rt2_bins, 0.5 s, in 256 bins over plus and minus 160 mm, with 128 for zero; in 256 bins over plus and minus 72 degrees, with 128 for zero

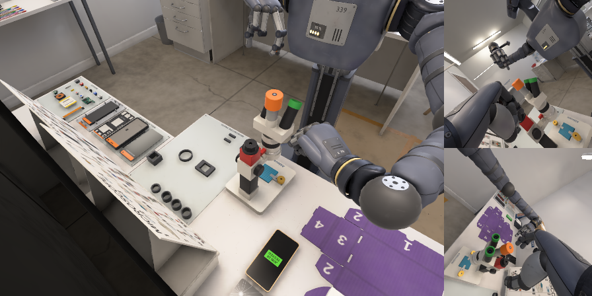R 414 -63 432, 31 8 -95, 24 96 16, 70, tips 15 4 124, 24 89 125, 7 89 125, -10 40 66, -21 39 60. L 551 134 316, -26 -52 -82, 50 65 -57, 0, tips 21 -44 80, 17 -47 124, 6 -44 74, -10 -40 66, -22 -39 60. Base. Camera 942 232 754, -50 -42 -75, -59 80 -5

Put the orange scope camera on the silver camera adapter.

0 123 115 129 128 128 128 70 128 128 128 128 128 128 128 128 128 128 128 128 128 128 128 128 129 128 128 128 128 255 128 128 128 128 128 128 128 128 128 128 128 128 128 128 128 128 128 128
